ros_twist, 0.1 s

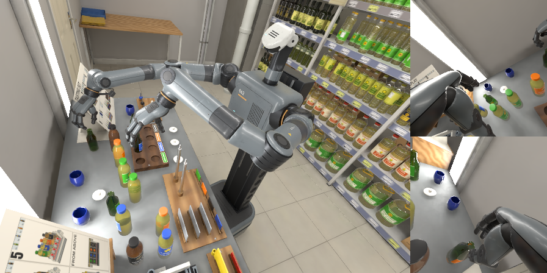R 752 -378 167, -1 0 -100, 90 43 -1, 32, tips 17 22 123, 26 71 124, 6 71 124, -13 40 66. L 599 -29 337, 0 0 -100, -100 0 0, 96, tips 17 13 122, 29 -106 123, 6 -107 125, -18 -107 121. Base. Camera 786 492 815, -51 -58 -64, -82 54 17

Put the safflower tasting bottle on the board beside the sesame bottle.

right_twist: {linear: {x: 0.005, y: 0.003, z: -0.009}, angular: {x: 0.00, y: 0.00, z: 0.00}}
right_gripper: {position: 0.032}
right_thumb: {thumb_x: 0.000, thumb_y: 0.000, thumb_z: 0.000}
right_index: {index_x: 0.000, index_y: 0.000, index_z: 0.000}
right_middle: {middle_x: 0.000, middle_y: 0.000, middle_z: 0.000}
right_ring: {ring_x: 0.000, ring_y: 0.000, ring_z: 0.000}
left_twist: {linear: {x: 0.000, y: 0.000, z: 0.000}, angular: {x: 0.00, y: 0.00, z: 0.00}}
left_gripper: {position: 0.096}
left_thumb: {thumb_x: 0.000, thumb_y: 0.000, thumb_z: 0.000}
left_index: {index_x: 0.000, index_y: 0.000, index_z: 0.000}
left_middle: {middle_x: 0.000, middle_y: 0.000, middle_z: 0.000}
left_ring: {ring_x: 0.000, ring_y: 0.000, ring_z: 0.000}
cmd_vel: {linear: {x: 0.000, y: 0.000}, angular: {z: 0.00}}
